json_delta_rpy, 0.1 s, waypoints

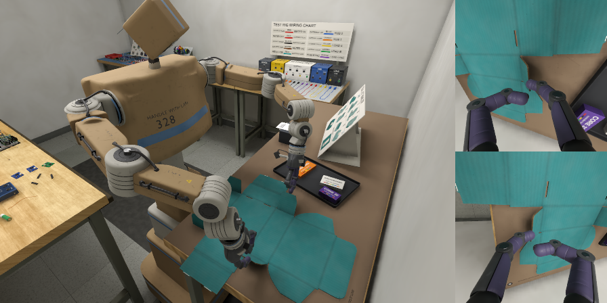R 529 -198 74, 7 34 -94, -7 94 33, 0, tips 0 -1 147, 0 11 108. L 513 139 74, 10 -33 -94, -2 94 -34, 0, tips 0 -1 145, 0 -12 108. Base. Camera 751 -546 719, -52 66 -55, 80 59 -5

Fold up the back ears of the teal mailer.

{"right": {"position": {"x": 0.5, "y": 42.7, "z": 2.5}, "rotation": {"roll": 0.3, "pitch": 1.0, "yaw": 0.3}, "thumb": {"thumb_x": 0.0, "thumb_y": 6.3, "thumb_z": -2.5}, "index": {"index_x": 0.0, "index_y": -0.1, "index_z": -0.2}}, "left": {"position": {"x": -1.0, "y": -42.1, "z": 3.0}, "rotation": {"roll": -0.2, "pitch": 1.2, "yaw": 0.1}, "thumb": {"thumb_x": 0.0, "thumb_y": -3.1, "thumb_z": -1.4}, "index": {"index_x": 0.0, "index_y": -0.2, "index_z": 0.3}}, "base": {"forward": 0.6, "left": -0.7, "turn_left": 0.0}}
